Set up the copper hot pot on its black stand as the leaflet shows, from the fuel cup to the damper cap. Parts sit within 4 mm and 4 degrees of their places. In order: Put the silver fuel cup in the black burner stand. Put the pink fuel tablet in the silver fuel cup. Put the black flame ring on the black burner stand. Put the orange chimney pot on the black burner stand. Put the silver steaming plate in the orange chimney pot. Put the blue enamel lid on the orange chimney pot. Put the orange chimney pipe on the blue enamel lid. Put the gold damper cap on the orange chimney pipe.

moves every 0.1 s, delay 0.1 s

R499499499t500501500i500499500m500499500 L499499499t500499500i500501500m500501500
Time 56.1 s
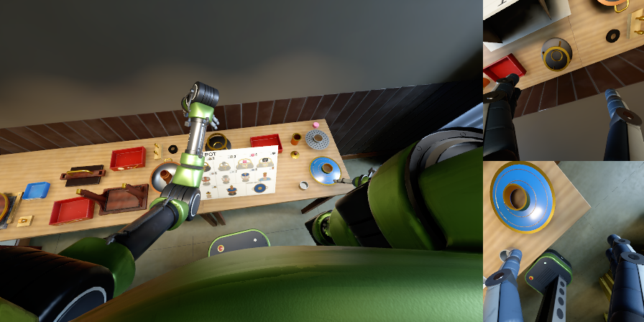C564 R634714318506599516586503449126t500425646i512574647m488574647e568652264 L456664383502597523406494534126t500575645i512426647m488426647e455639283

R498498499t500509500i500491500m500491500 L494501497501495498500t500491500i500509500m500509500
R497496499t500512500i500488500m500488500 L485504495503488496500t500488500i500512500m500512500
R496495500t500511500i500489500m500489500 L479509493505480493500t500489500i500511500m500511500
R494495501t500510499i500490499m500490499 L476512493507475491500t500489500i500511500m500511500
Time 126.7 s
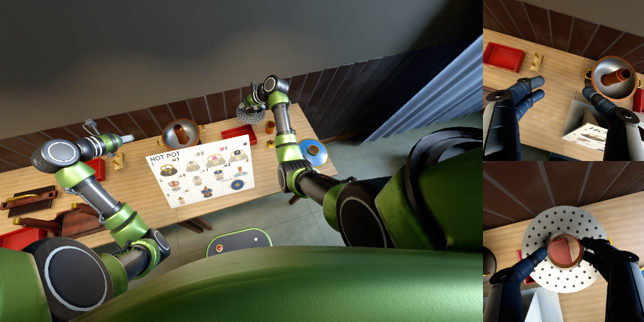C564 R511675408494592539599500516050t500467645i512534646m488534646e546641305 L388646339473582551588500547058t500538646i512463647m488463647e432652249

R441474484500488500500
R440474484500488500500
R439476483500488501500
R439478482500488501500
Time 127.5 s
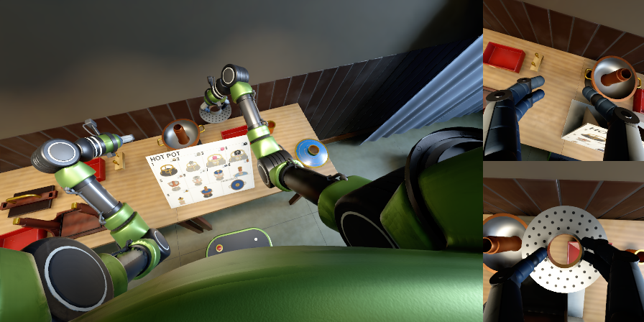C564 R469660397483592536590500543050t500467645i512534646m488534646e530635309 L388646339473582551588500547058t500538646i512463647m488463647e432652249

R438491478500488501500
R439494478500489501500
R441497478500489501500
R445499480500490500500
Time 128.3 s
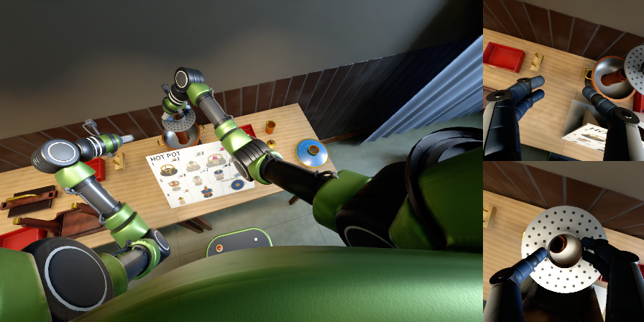C564 R430660384476592530577499564050t500467645i512534646m488534646e511624311 L389646339473582551588500547058t500538646i512463647m488463647e432652249

R490512494
hold
hold
hold
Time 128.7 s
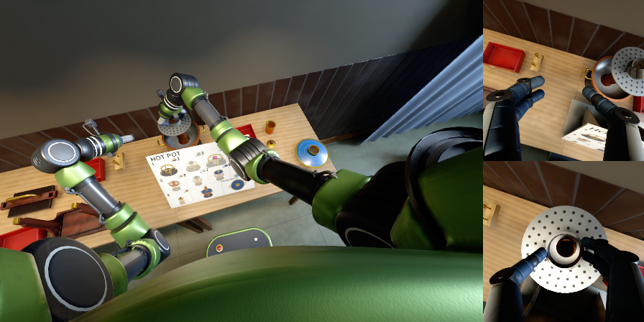C564 R425664382474592529575500566050t500467645i512534646m488534646e508622311 L389646339473582551588500547058t500538646i512463647m488463647e432652249

hold
hold
hold
R503498499
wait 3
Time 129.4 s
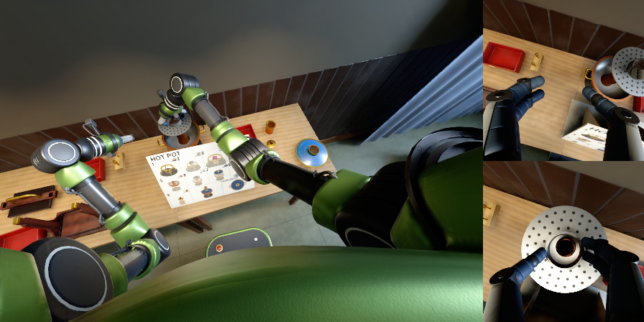C564 R426664382474592529575500566050t500467645i512534646m488534646e509623311 L389646339473582551588499547058t500538646i512463647m488463647e432652249

hold
R501505500
R501512500501500499500
R501518500
R501520499501500499500
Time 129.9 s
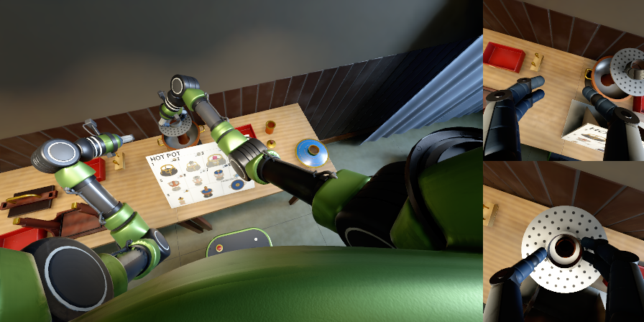C564 R426666382475592530575499566050t500467645i512534646m488534646e509623311 L389646339473582551588500547058t500538646i512463647m488463647e432652249

R502522499
R502525499
R502529499
R502533499
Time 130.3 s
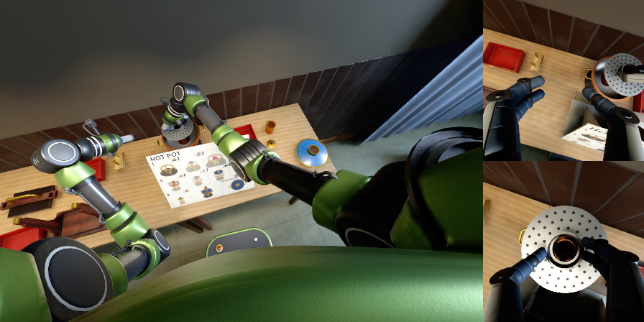C564 R426675382475592530575498566050t500467645i512534646m488534646e509623311 L389646339473582551588500547058t500538646i512463647m488463647e432652249

R502535499
R501535498
R501531499
R501527498
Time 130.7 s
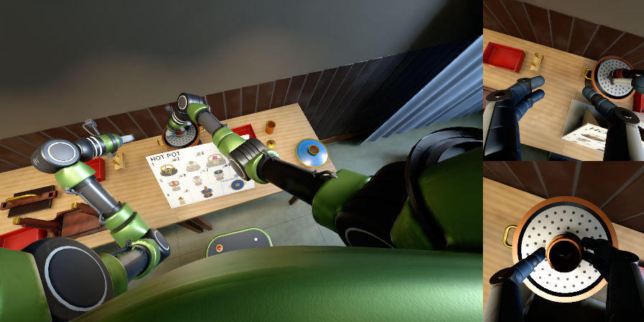C564 R426687382475592530575499566050t500467645i512534646m488534646e508622311 L389646339473582551588500547058t500538646i512463647m488463647e432652249

R502522499
R502516498
R502508499
hold
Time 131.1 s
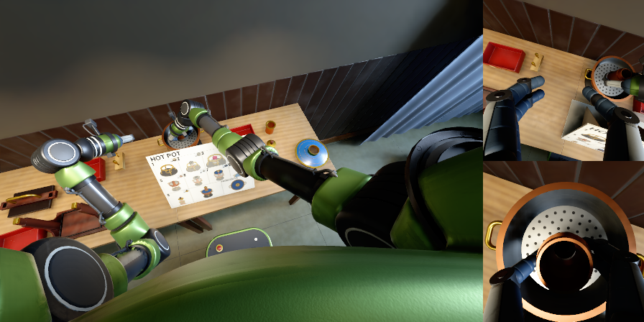C564 R426695382475592530575499566050t500467645i512534646m488534646e507619313 L389646339473582551588500547058t500538646i512463647m488463647e432652249

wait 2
R502500498t500511498i500490499m500491499
Rt500499500i500499500m500499500
Rt500498500i500501500m500501500
Rt500497500i500503500m500503500
Rt500497500i500504500m500504500
Rt500493500i500507500m500507500
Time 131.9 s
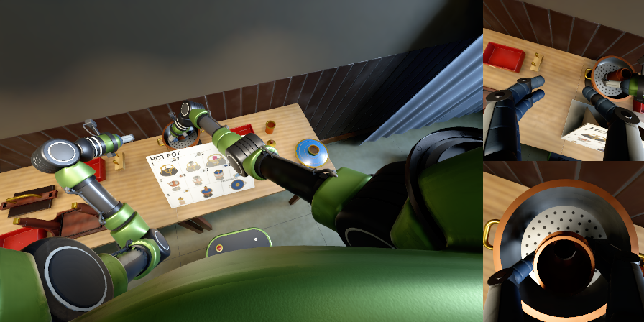C564 R426695382475592530575498566055t500464645i512537647m488536646e506619313 L389646339473582551588500547058t500538646i512463647m488463647e432652249

Rm500508500
Ri500503500m500508501
Rm500507501
Rm500506501
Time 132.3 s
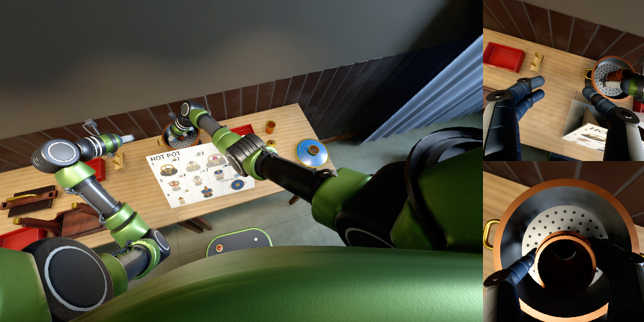C564 R426695382475592530575498566067t500458645i512542647m488541646e506619313 L389646339473582551588499547058t500538646i512463647m488463647e432652249

R502495499m500505500
R502487500
R501475500m500501500
R501463500m500496500
R501457499
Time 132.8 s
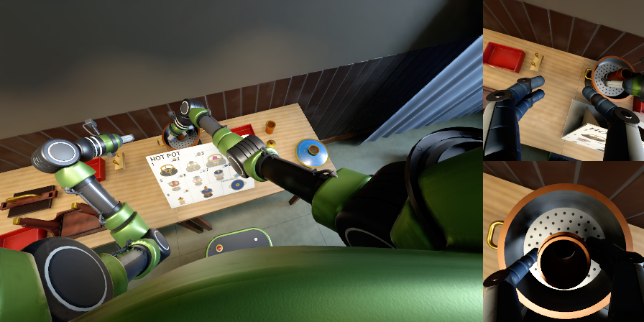C564 R426692382475592530575498566070t500457645i512542647m488546647e507621312 L389646339473582551588500547058t500538646i512463647m488463647e432652249

R501455498m500496500
R501458499
R501462499
R501472499
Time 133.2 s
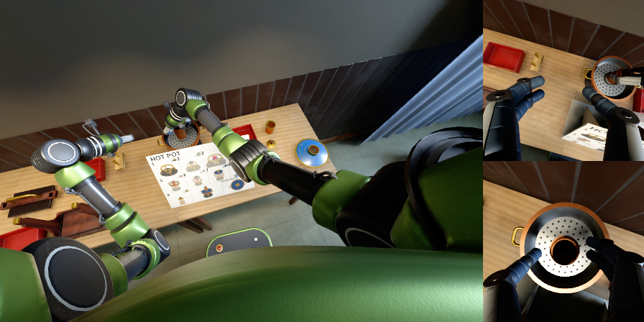C564 R426678382475592530575498566068t500457645i512542647m488542647e509623311 L389646339473582551588499547058t500538646i512463647m488463647e432652249

hold
R501493499
hold
hold
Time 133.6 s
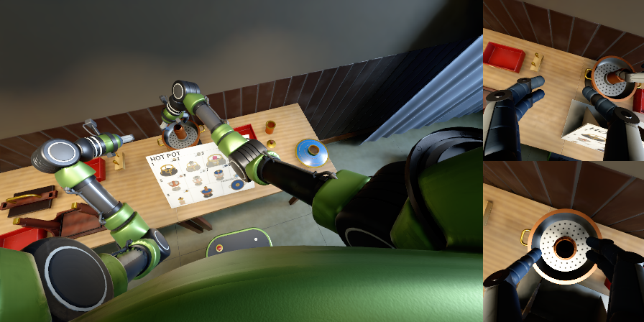C564 R426671382475592530575498566068t500457645i512542647m488542647e509623311 L389646339473582551588499547058t500538646i512463647m488463647e432652249

hold
R511492501500501500500t500498501i500502500m500502500
R523485502500502500500
R540484504499505500500
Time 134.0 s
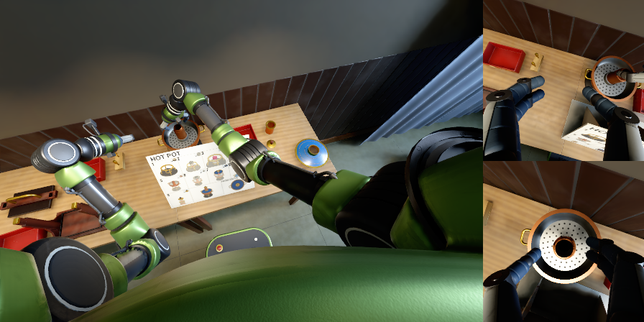C564 R427669383476592530575498566069t500456645i512543647m488543647e509623310 L389646339473582551588499547058t500538646i512463647m488463647e432652249

R553490505499507500500t500499500
R563497507499509501500
R568502507499509501500
R569506507499509500500
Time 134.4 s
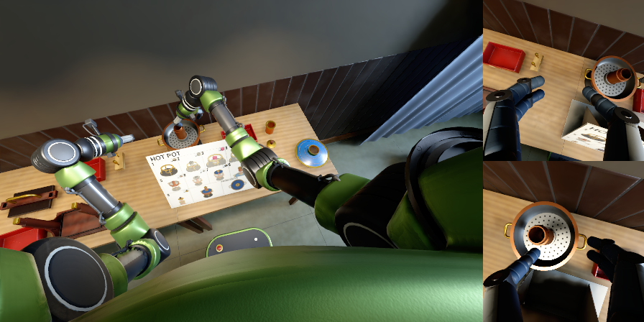C564 R445666385477592532581500559072t500455646i512544647m488544647e518631308 L389646339473582551588499547058t500538646i512463647m488463647e432652249

R569507506498509500500
R568509505498509500500
R568509504499510500500
R569511503499510500500
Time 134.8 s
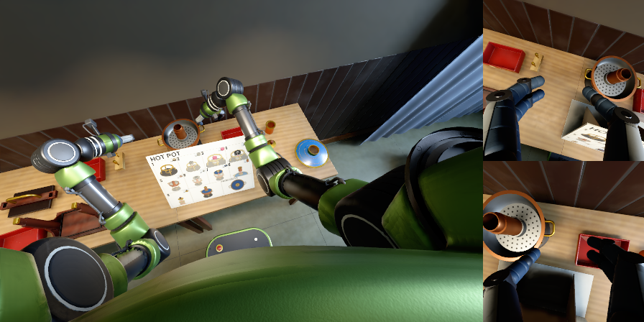C564 R468669387480593532587501550072t500455646i512544647m488544647e530638303 L388646339473582551588499547058t500538646i512463647m488463647e432652249

R569511502499510499500
R568513501499509499500
R567513499499509499500
R567514498500510500500
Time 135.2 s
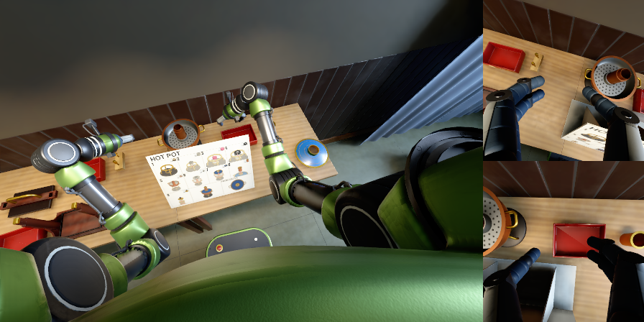C564 R492673388484593533592501540072t500455646i512544647m488544647e540644298 L388646339473582551588499547058t500538646i512463647m488463647e432652249

R568515497500510500500
R567516495500510500500
R567516494500510499500
R567516493500510499500
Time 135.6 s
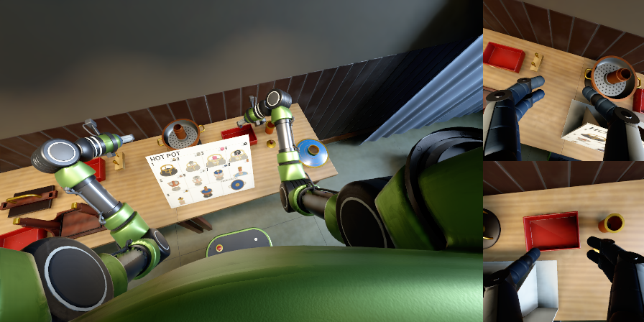C564 R515679387488593534596502529072t500455646i512544647m488544647e548648291 L388646339473582551588500547058t500538646i512463647m488463647e432652249

R567517493500510499500
R566517492500510499500
R566517491500510499500
R566516490501510499500
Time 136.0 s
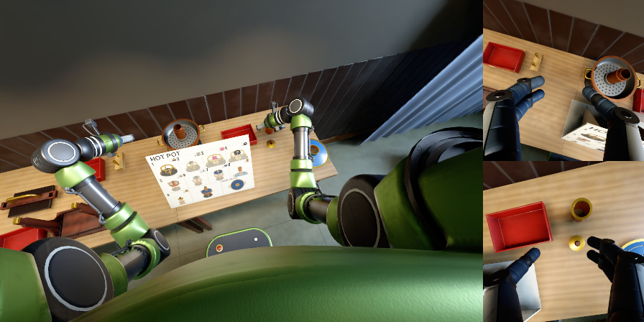C564 R535684385492593535598502519072t500455646i512544647m488544647e554650284 L388646339473582551588500547058t500538646i512463647m488463647e432652249

R566516488501510499500
R565516487501510499500
R565517486501510499500
R565517486501510499500
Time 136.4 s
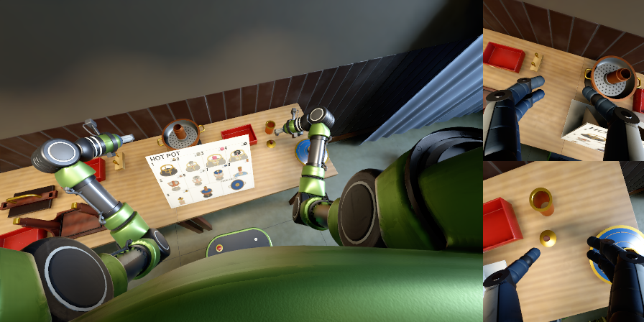C564 R558690382496593537600501507072t500455646i512544647m488544647e558651279 L388646339473582551588500547058t500538646i512463647m488463647e432652250

R564517486501510499500
R561517486501510499500
R558517486501509499500
R551518488500508499500
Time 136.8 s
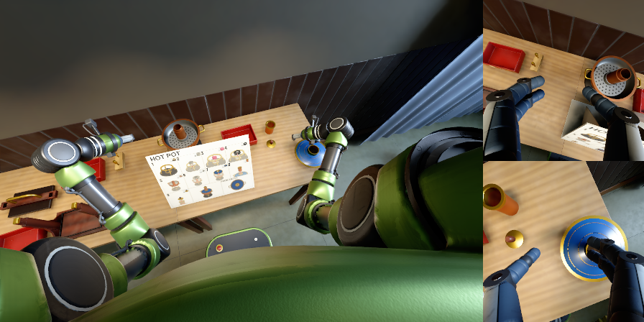C564 R582696377502592538600501494072t500455646i512544647m488544647e562652277 L388646339473582551588500547058t500538646i512463647m488463647e432652250

R544518489500507499500
R534519492500506499500
R525518494
R514513496
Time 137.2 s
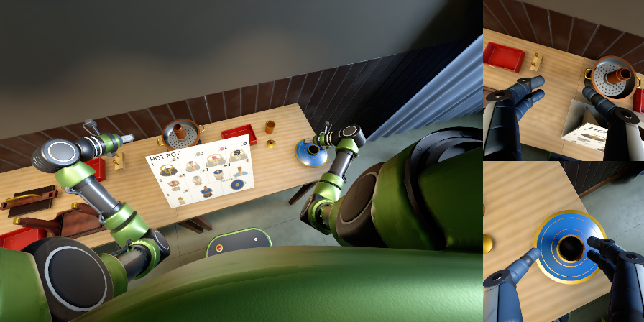C564 R596702374505592538599500487072t500455646i512544647m488544647e565651277 L388646339473582551588500547058t500538646i512463647m488463647e431652250

hold
hold
hold
hold
hold
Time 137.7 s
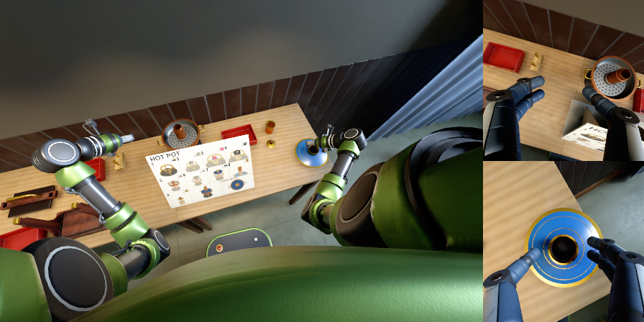C564 R600706373506592538599500485072t500455646i512544647m488544647e566651277 L388646339473582551588500547058t500538646i512463647m488463647e432652250

R499499499
R498499499
hold
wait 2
R499506498501500500500
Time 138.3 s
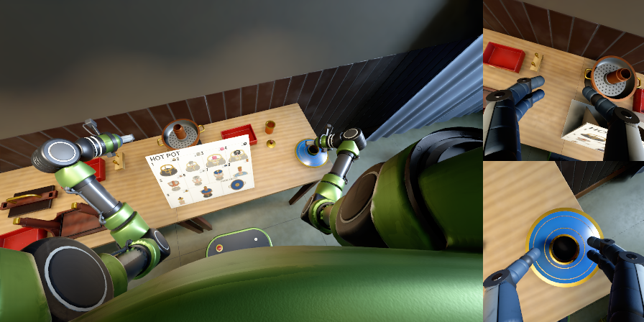C564 R599706373506592538599500485072t500455646i512544647m488544647e566651277 L388646339473582551588500547058t500538646i512463647m488463647e432652250

R499513498
R498518498
R499518499
R499516499
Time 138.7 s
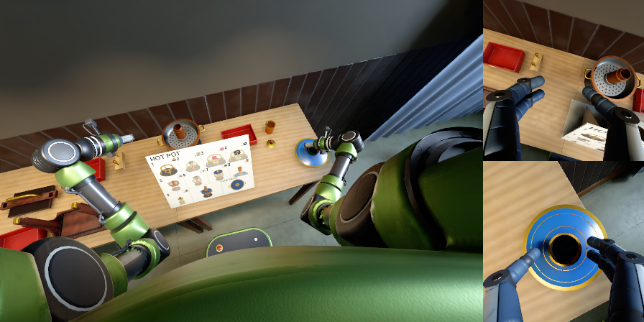C564 R599710373506592539599500485072t500455646i512544647m488544647e565651277 L388646339473582551588500547058t500538646i512463647m488463647e432652250

R500513499
R500508499
hold
hold
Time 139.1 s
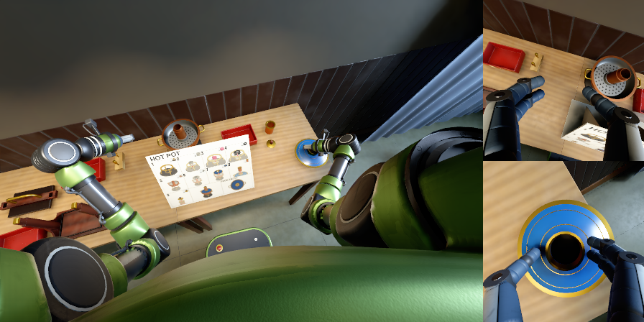C564 R598714373506592539599500485072t500455646i512544647m488544647e566651277 L388646339473582551588500547058t500538646i512463647m488463647e431652250

Rt500504500i500496500m500496500
Rt500512500i500488500m500488500
hold
Rt500512500i500489500m500488500
Rt500505499i500496499m500495499
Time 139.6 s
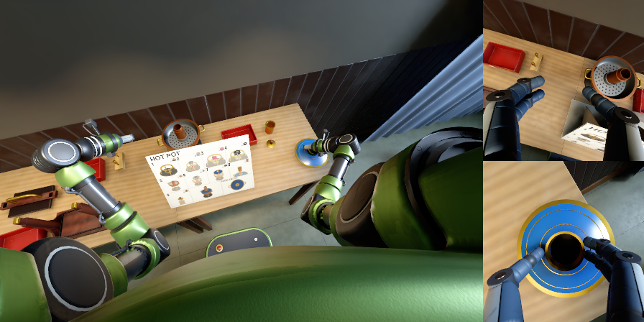C564 R599715373506592539599500485056t500463646i512536647m488537647e566651277 L388646339473582551588500547058t500538646i512463647m488463647e432652250

Rt500515496i500490498m500489498
Rt500525492i500482495m500481495
Rt500526491i500480495m500480495
Rt500527491i500477494m500477494
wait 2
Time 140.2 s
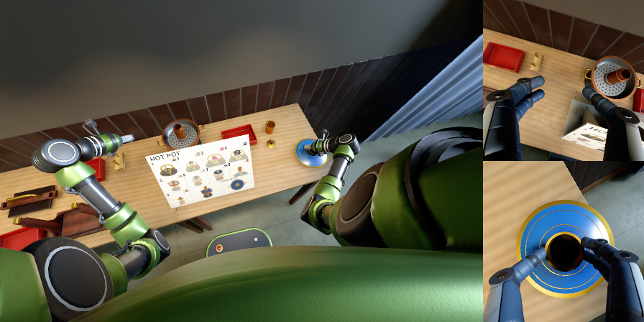C564 R599715373507592539599499485051t500467645i512534646m488535646e566651277 L388646339473582551588500547058t500538646i512463647m488463647e432652250

R495490501m500477495
R487481503
R475471507501497501500
R463466510500495501500
R453464513500494501500
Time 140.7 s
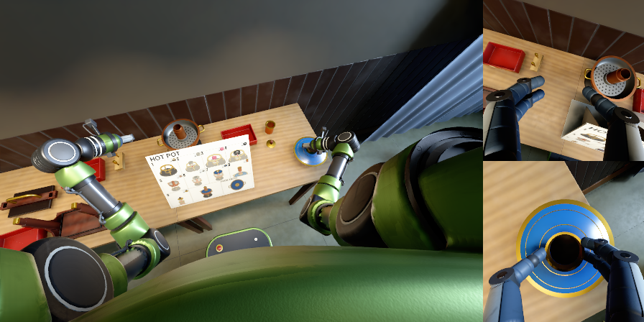C564 R595710374506592539599500486050t500467645i512534646m488535646e564651276 L388645339473582551588500547058t500538646i512463647m488463647e431652249

R446464515500493500500
R443465515501493500500
R442466516501493500500
R441467515500493501500
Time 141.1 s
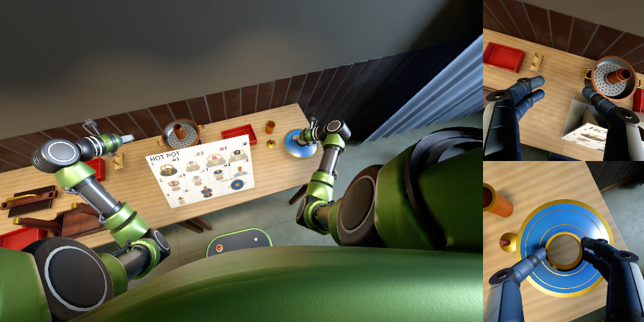C564 R578698379503592539600499494050t500467645i512534646m488535646e561652276 L388646339473582551588500547058t500538646i512463647m488463647e432652250

R440468515500493501500
R439469513500492501500
R439470513501492500500
R439471512501492500500
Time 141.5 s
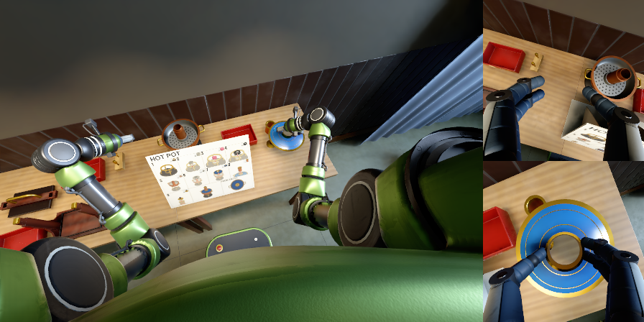C564 R557688384499592539600500502050t500467644i512534646m488535646e557651280 L388646339473582551588500547058t500538646i512463647m488463647e432652249

R438472511500493500500
R437473510500493501500
R437474509500493501500
R436475508500493501500
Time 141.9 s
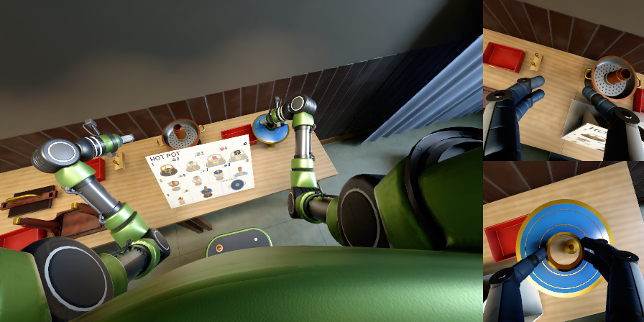C564 R535678389496592539599499511050t500467644i512534646m488535646e553650286 L388646339473582551588500547058t500538646i512463647m488463647e432652249

R436476507500492501500
R435476506500492501500
R435478504501492500500
R435479502501493500500
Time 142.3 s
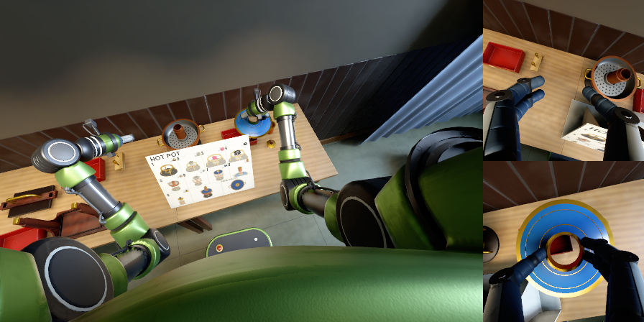C564 R516671392493592538598500518050t500467644i512534646m488535646e547647293 L388646339473582551588500547058t500538646i512463647m488463647e432652249

R434480500500493500500
R434480498500492501500
R434482496500492501500
R434483494500492501500
